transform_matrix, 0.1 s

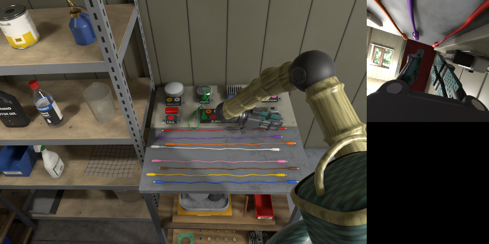R 724 -185 878, -20 -93 -32, 98 -20 -1, 30. Base. Camera -71 274 1845, 68 -5 -73, -17 -98 -9
matrix: 0.059 0.979 -0.195 0.724 0.311 -0.204 -0.928 -0.185 -0.948 -0.006 -0.317 0.878; gripper: 0.030
base: 0.000 0.000 0.000

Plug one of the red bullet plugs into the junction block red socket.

matrix: 0.040 0.990 -0.138 0.726 0.314 -0.144 -0.938 -0.181 -0.948 -0.006 -0.317 0.875; gripper: 0.014
